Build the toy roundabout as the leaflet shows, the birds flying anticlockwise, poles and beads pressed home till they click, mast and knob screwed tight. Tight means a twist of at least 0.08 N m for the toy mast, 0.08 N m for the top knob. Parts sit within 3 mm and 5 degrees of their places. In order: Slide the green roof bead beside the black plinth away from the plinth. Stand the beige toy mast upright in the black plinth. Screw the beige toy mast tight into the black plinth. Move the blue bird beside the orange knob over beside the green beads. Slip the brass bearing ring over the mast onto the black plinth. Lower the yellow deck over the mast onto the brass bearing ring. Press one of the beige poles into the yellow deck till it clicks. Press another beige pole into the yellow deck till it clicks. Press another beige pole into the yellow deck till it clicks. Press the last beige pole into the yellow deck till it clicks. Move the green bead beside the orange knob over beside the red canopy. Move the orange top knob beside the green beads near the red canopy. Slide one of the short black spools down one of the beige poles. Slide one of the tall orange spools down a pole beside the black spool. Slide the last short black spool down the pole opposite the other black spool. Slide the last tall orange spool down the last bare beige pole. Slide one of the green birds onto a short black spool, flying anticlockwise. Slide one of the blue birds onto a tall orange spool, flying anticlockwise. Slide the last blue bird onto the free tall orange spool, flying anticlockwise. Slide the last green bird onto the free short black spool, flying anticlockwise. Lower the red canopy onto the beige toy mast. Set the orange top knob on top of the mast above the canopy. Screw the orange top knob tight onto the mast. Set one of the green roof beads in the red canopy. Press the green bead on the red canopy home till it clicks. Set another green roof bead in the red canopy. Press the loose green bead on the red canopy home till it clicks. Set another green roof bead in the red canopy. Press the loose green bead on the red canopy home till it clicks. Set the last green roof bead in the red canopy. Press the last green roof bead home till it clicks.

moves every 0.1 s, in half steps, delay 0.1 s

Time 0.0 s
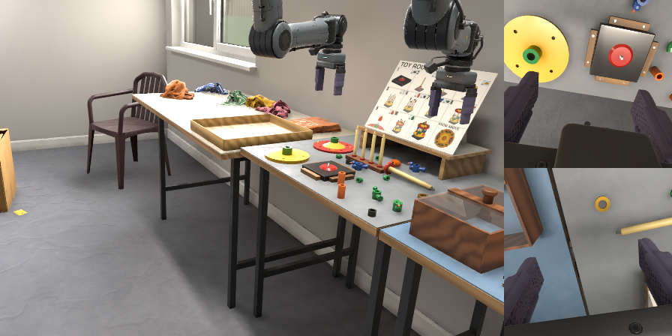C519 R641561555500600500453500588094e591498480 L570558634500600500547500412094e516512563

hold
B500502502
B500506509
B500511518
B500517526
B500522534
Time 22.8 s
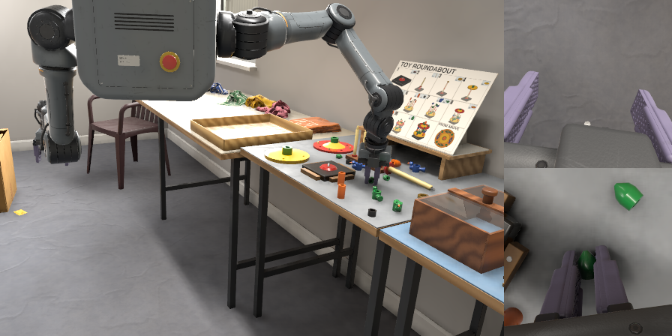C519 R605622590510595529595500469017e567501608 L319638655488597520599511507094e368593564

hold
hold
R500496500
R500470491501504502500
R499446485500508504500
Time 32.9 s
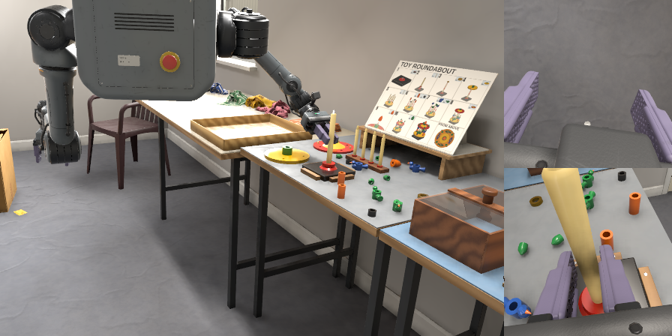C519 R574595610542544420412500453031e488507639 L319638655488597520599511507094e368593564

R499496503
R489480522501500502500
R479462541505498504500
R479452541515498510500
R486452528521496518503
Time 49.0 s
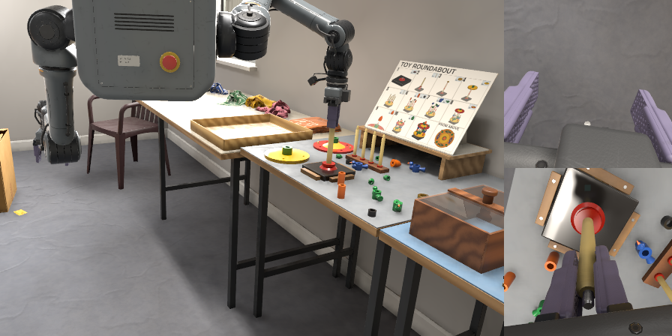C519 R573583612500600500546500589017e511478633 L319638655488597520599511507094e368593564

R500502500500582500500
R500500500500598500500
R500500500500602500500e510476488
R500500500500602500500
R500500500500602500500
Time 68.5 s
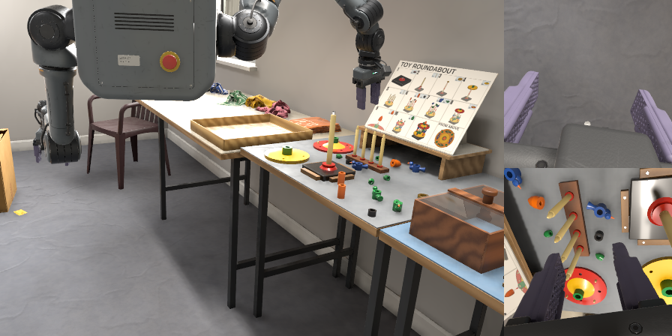C519 R603565615515596522420525445048e535450604 L319638655488597520599511507094e368593564

R543506504503466485500
R542510502503466485500
R539512502501466486500
R538514503500468484503
R536518503500468482500
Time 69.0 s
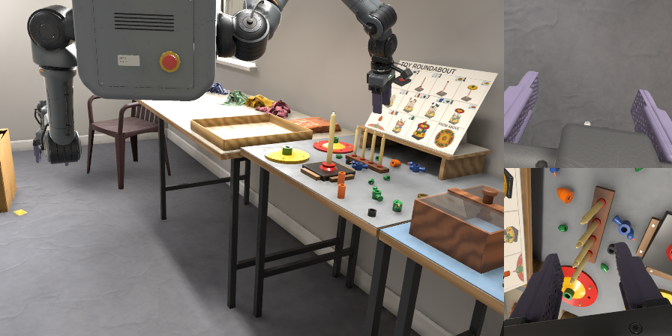C519 R614567616519594528443534425052e542454604 L319638655488597520599511507094e368593564

R534522504500468482500
R533524503500468484500
R530526502500468482504
R530528502499468480500
R530530505499468480500
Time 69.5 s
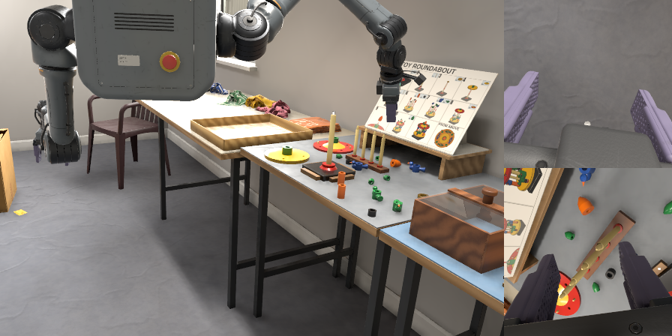C519 R623573617525590535475541412059e550462605 L319638655488597520599511507094e368593564

R527534504499468480500
R526536502499468480504
R526536502499470480500
R526538502498470479500
R526538502498470479500
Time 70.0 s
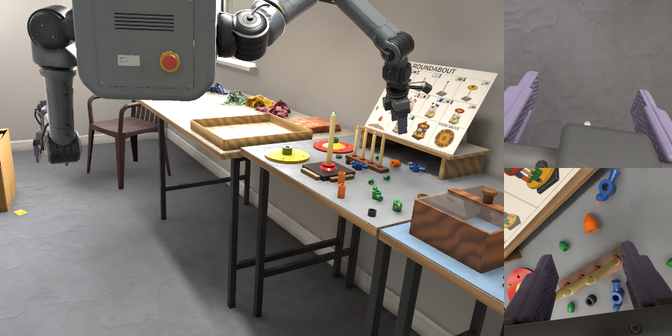C519 R632583618530585542514540409063e560475606 L319638655488597520599511507094e368593564

R524536503498470479504
R524536503497470477500
R524536503495470478500
R526536502495472478500
R526536502497472477504
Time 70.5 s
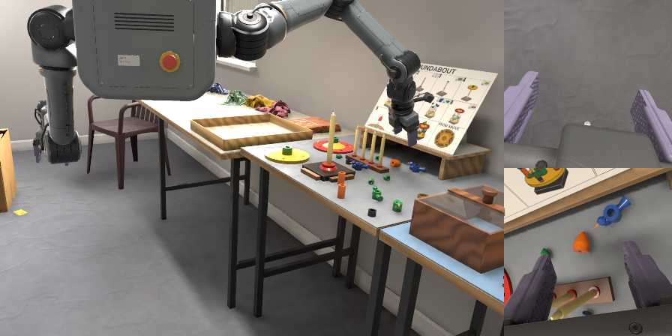C519 R639593618534581549547530417067e566486604 L319638655488597520599511507094e368593564

R525538500496472475500
R525538500494474476500
R524536503494474476500
R524534503496474475503
R522534502494476476500
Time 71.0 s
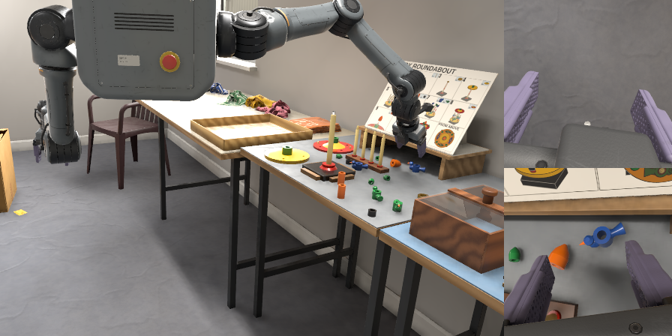C519 R645603619538575554570515430071e571496601 L319638655488597520599511507094e368593564

R519528501494480480500e516530480
R513520502497486486500e513520482
R509512500498492492500e507516492
hold
hold
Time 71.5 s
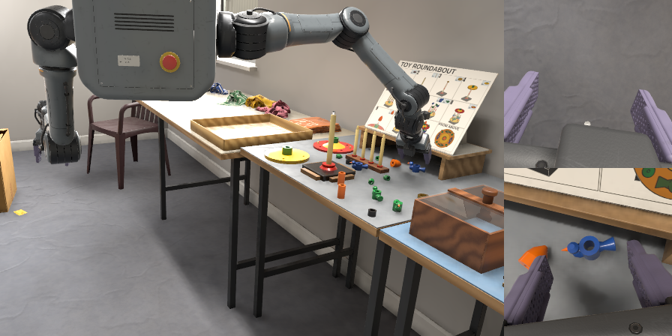C519 R650609619541571558582500443074e575504597 L319637655488597520599511507094e368593564

hold
hold
R511526517500498500500
R522548533500496500500
R523548531
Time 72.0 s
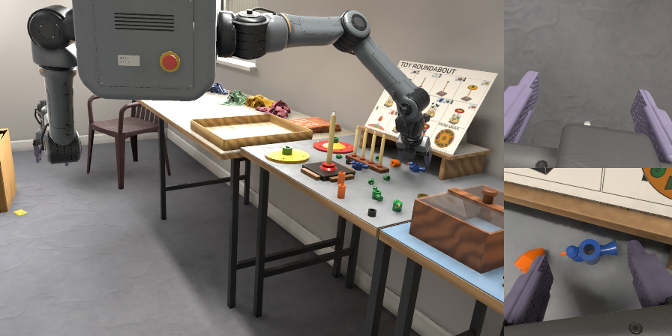C519 R652615623540571558583500444074e576509595 L319638655488597520599511507094e368593564

R519536524
R509520513e501528497
R503506505
hold
R500500500500500500460
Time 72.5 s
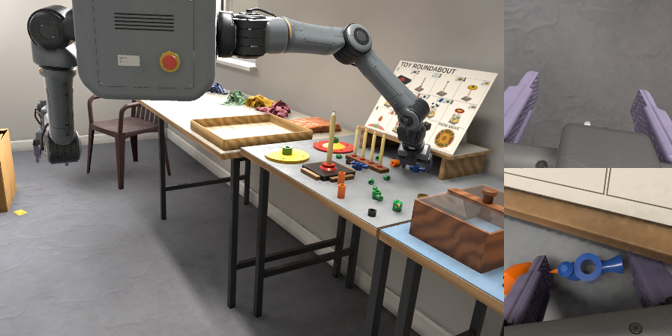C519 R654620627540571558583500444074e577515593 L319637655488597520599511507094e368593564

R499500498500500500460
R500500500500500500460
hold
R500500500
R499500498500500500460
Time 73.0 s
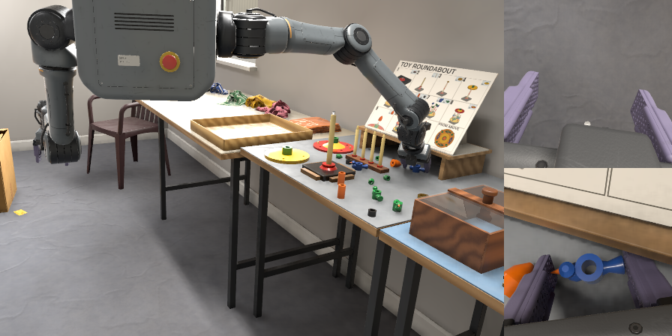C519 R654620627539571558583500444064e577515593 L319638655488597520599511507094e368593564

R498496496500500500490
R488478486500500500490
R475460470500500500490
R459456449
R447462431
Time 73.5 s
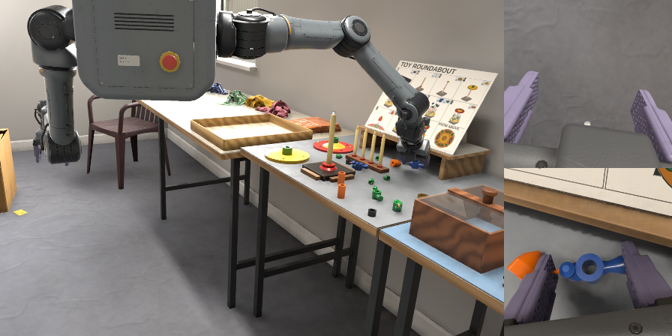C519 R649613620540571558583500444064e575507597 L319638655488597520599511507094e368593564

R440474421500502500500
R436488419
R433504418
R436516419
R442526425
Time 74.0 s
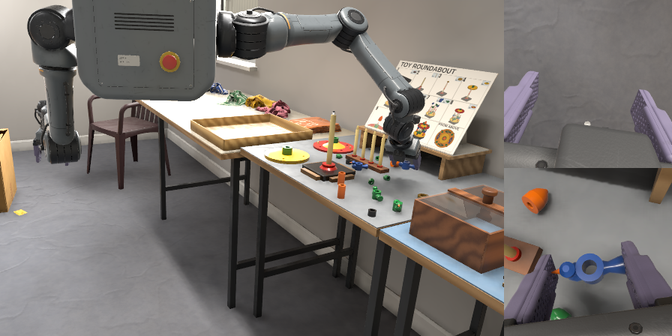C519 R632610598541571558582499443064e575505597 L319638655488597520599511507094e368593564

R449530434
R461526453e524508451
R474518469500502500500e521496455
R487510484
R495504496501500502500
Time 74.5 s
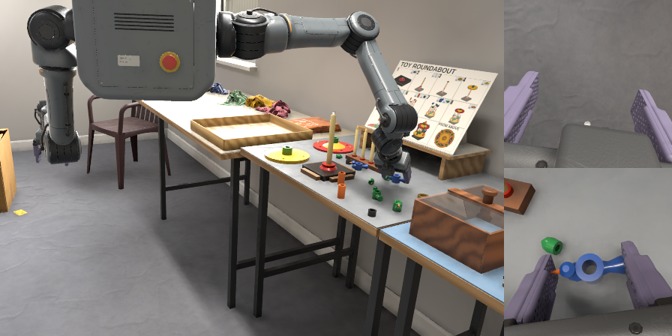C519 R623616586541571557582499442064e580507586 L319638654488597520599511507094e368593564

hold
hold
R500508500
R500518500
R500516500
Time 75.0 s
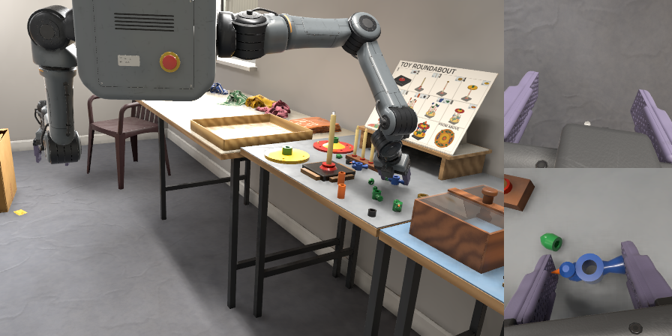C519 R623618586540571558582500442064e580507585 L319638655488597520599511507094e368593564

R500510500499500498516
R500506500
hold
hold
R498496496
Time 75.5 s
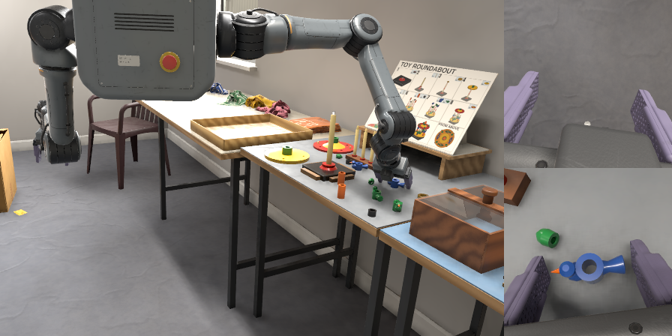C519 R623620586541571558582499442080e581508583 L319638655488597520599511507094e368593564

R487474480e502486495
R482454462500502500490e504474486
R507456446504510498500e506478474
R543466436507518496479e509494466
R566480433506520494500e512510459
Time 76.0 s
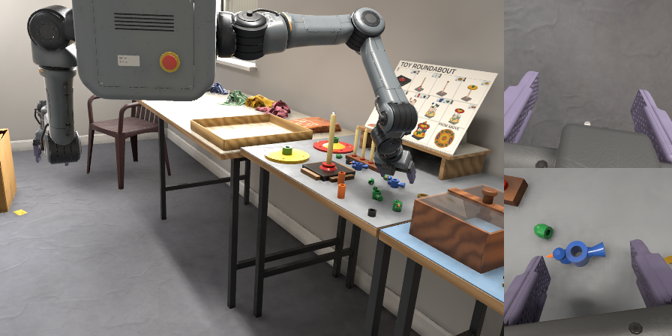C519 R625611575546569556577500437080e582504579 L319637655488597520599511507094e368593564

R572492435506520494474
R559498450506518494500
R542498464504512495500
R521500484503506496500
hold
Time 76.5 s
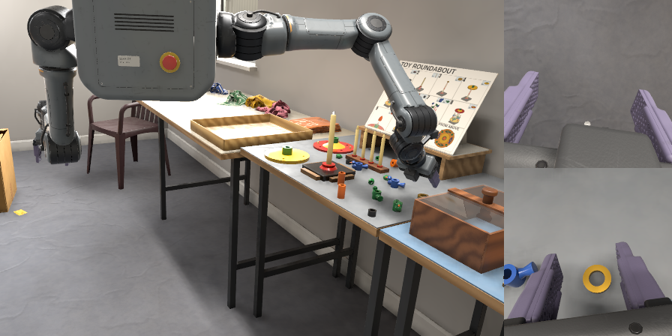C519 R639610563556564552569500427054e584508571 L319638655488597520599511507094e368593564

R500500500
hold
R500504500
R500526500
R497546499
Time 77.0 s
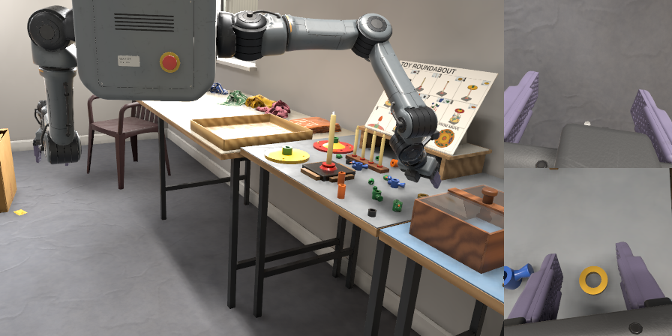C519 R639611563556564552568499427054e585508570 L319638655488597520599511507094e368593564

R497548499
R497538499
R500520500
hold
hold
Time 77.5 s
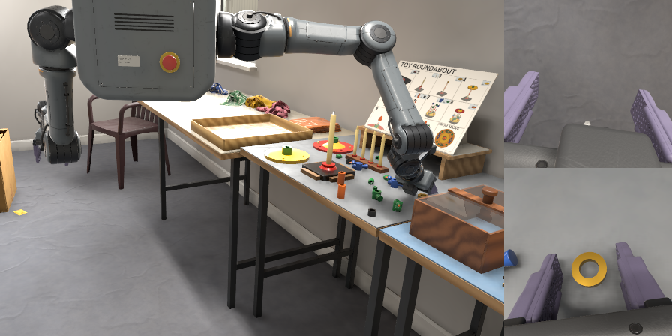C519 R638620563556564552568499427054e586513563 L319638655488597520599511507094e368593564

R500500500500500500460
R500500500500500500460
R500500500500500500460
hold
R500500500500500500460
R500500500500500500465
R498494501
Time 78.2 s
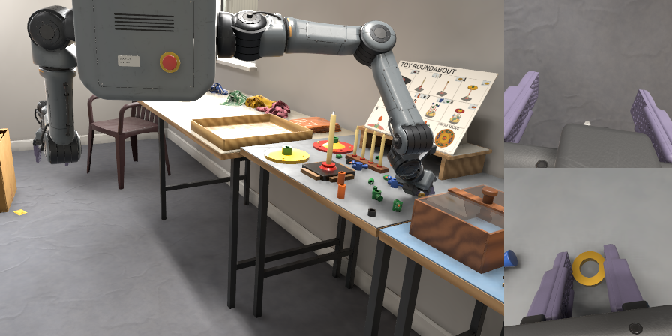C519 R638620563556564552568499427031e586513563 L319638655488597520599511507094e368593564

R496472505
R490446510498496501500
R470434525496486505500
R451434540494476506500
R437438552491470505500e484452551
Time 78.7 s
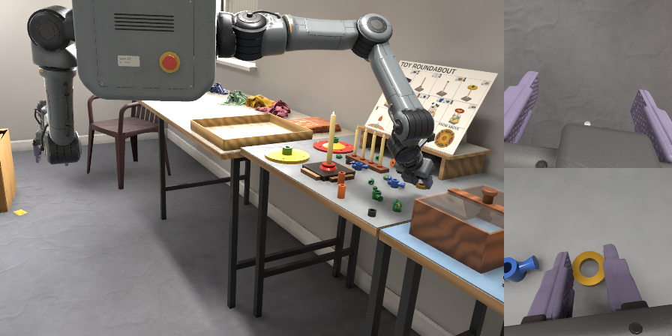C519 R633608567551567554573499432031e583505576 L319638655488597520599511507094e368593564

R428442557491468505500e482436539
R426442560494466506500e480426526
R425442558496464505500e477426521
R426442557498464505500e475426513
R426442557498464505500e470418507
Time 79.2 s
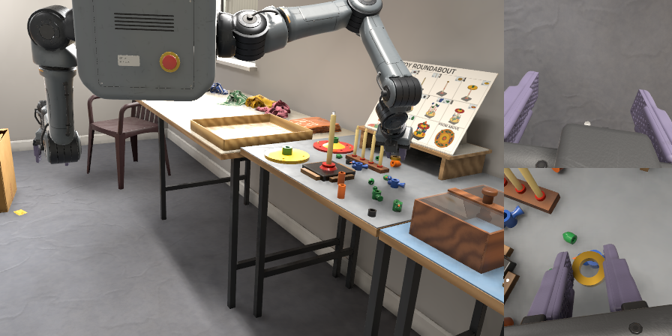C519 R614592582531572562590498457031e577486584 L319638655488597520599511507094e368593564

R425442558499462503500e466412496
R425440558502462504500e462412489
R425440558504464503500e459414479
R425440558505464502500e456422485
R424440557507464501500e455440501
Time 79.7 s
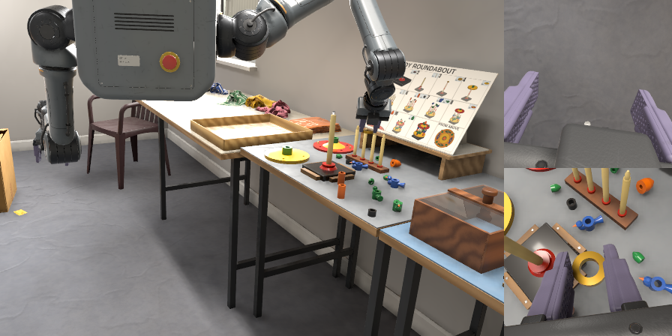C519 R594576598507572569599500489031e566463582 L319638655488597520599511507094e368593564

R424440557510466502500e456452510
R429444554510468502500e460450492
R438454549510470502500e467458486
R455476535509478500500
R473498521506486499500
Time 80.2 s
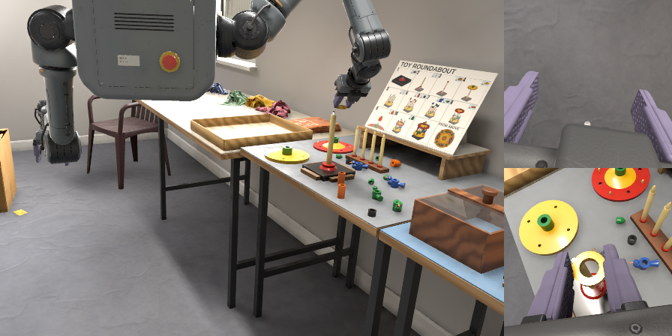C519 R576562611487566574599501516031e557452581 L319637655488597520599511507094e368593564

R485504510
hold
hold
hold
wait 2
R503502501
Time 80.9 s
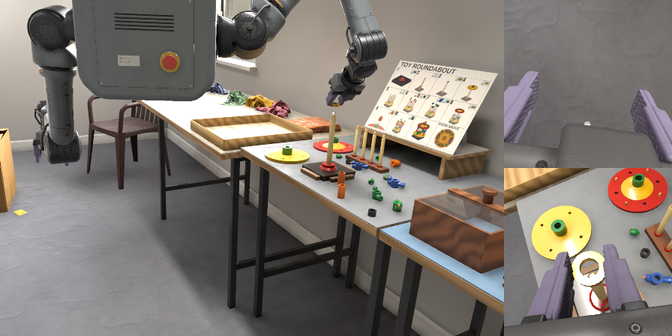C519 R572562613483564575597500523031e557452582 L319638655488597520599511507094e368593564

hold
hold
hold
R499514498
R498530496
R499534498499500503500
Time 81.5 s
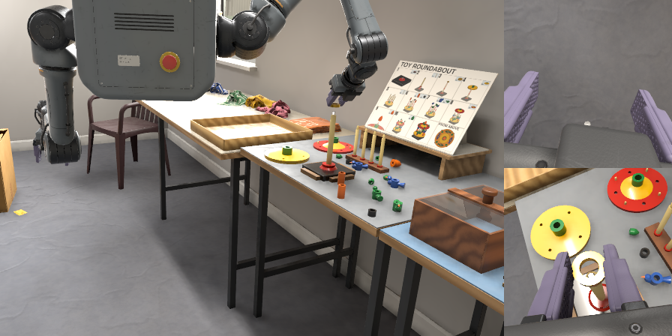C519 R573564613483564575597500523031e560455581 L319638655488597520599511507094e368593564

R499534498
R500542500500500500500
R500554500
R500572500
R500590500
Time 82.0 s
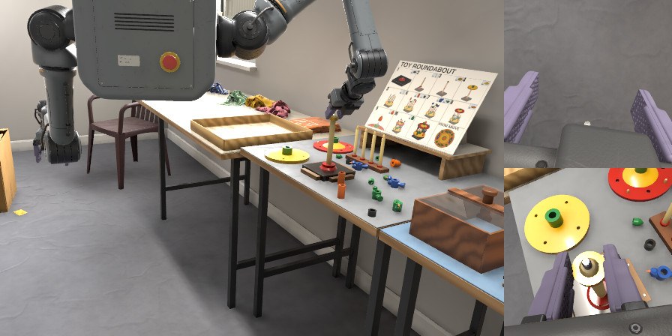C519 R572577613482564575597501523031e569466580 L319638655488597520599511507094e368593564

R500598500e549586494
R500596500e544586493
R500592500
R500584500
R499566498
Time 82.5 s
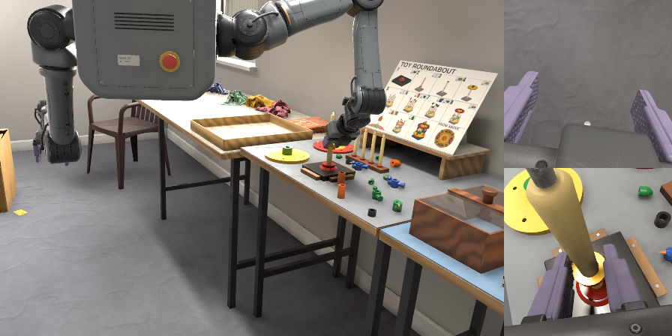C519 R573603613482564575597501523031e581489575 L319637655488597520599511507094e368593564

R500544500
R500524500
hold
hold
hold
